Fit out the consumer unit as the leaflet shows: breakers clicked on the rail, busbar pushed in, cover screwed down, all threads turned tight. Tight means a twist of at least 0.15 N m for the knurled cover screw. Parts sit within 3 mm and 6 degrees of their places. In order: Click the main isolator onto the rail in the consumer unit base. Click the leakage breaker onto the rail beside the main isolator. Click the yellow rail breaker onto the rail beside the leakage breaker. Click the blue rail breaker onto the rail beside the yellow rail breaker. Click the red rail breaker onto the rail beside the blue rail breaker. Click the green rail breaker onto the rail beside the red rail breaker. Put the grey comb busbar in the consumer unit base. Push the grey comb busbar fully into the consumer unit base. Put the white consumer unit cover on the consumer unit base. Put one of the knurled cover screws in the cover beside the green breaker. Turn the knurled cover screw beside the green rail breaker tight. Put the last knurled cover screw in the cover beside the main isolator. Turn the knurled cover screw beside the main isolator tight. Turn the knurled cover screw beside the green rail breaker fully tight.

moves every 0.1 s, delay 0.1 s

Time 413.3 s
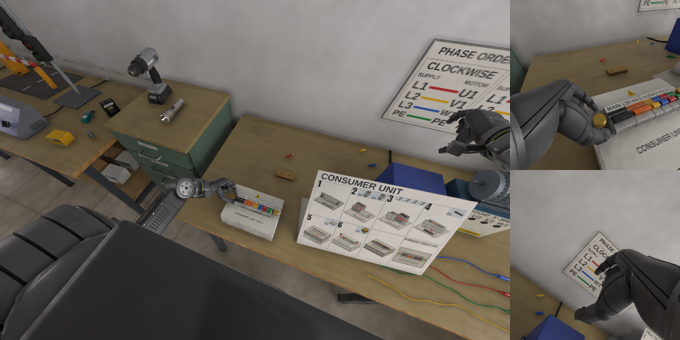C555 R612578330518589543534454582042t513502604i513577605m505537563r492534556l482533550e625557222 L477661335554580476462498408020t513484604i513438605m505463562r492466555l482467550e414617256 E522555

L503498498507500516500
L503498498508500518500
L503498498508500520500
L502499498509500521500
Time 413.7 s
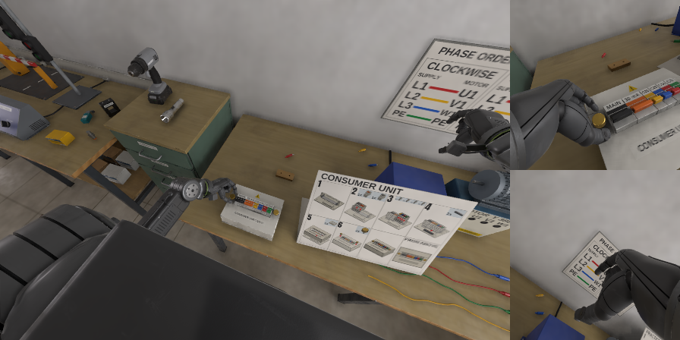C555 R612578330518589543534454582042t513502604i513577605m505537563r492534556l482533550e625557222 L478661334539591483462498408020t513484604i513438605m505463562r492466555l482467550e416618255 E522555

L502499498509500521500
L503499498509500521500
L502498498509500520500
L502499499508500518500
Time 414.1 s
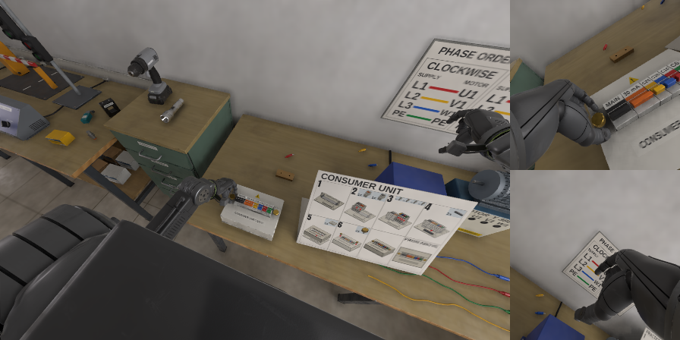C555 R612578330518589543534454582042t513502604i513577605m505537563r492534556l482533550e625557222 L478661334520598491462499407020t513484604i513438605m505463562r492466555l482467550e419619254 E522555

L502499499507500514500
L501499499505500511500
hold
hold
